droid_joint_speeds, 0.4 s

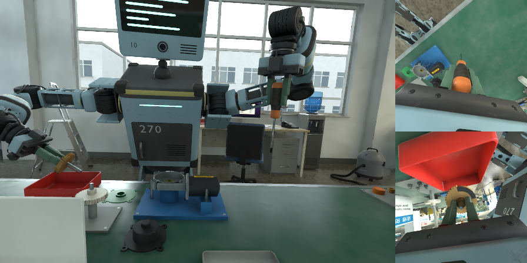R joints 99 96 -86 122 -37 61 -90, 338 -307 112, -1 84 -55, -100 -2 0, 21. L joints 151 64 -89 103 113 -115 -1, 430 362 329, -1 -1 -100, 72 69 -1, 29. Torso joints 375. Base. Camera 995 108 318, -99 5 -15, 5 100 4

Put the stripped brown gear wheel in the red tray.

[-0.11, -0.11, -0.09, -0.18, 0.02, 0.02, -0.26, 1.00, 0.00, 0.00, 0.00, 0.00, 0.00, 0.00, 0.00, 1.00, 0.000, 0.000, 0.000, 0.000]
